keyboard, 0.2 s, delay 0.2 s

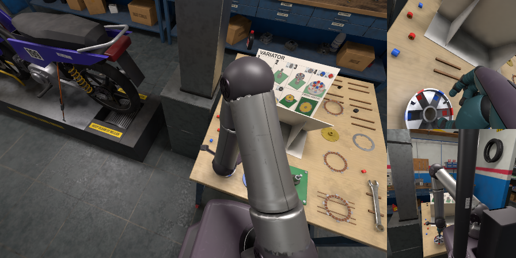R 163 820 337, 0 100 0, 62 0 78, 25, tips 15 19 124, 15 75 126, 6 43 74, -10 40 66, -22 39 60. Base. Camera 913, 0 85 53, 100 0 0

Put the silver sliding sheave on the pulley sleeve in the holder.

> x1
